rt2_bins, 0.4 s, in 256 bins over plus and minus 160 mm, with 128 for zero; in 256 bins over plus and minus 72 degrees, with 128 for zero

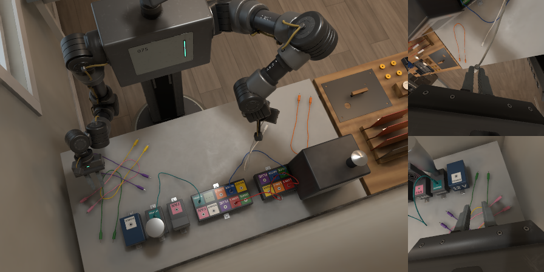R 411 -380 162, 65 0 -76, 0 -100 0, 26. L 402 299 340, -14 40 -91, -63 -74 -23, 11. Base. Camera 779 -93 1489, -31 12 -94, 32 95 2

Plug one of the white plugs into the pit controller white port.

0 128 128 128 128 128 128 195 160 50 92 118 109 133 255 128 128 128
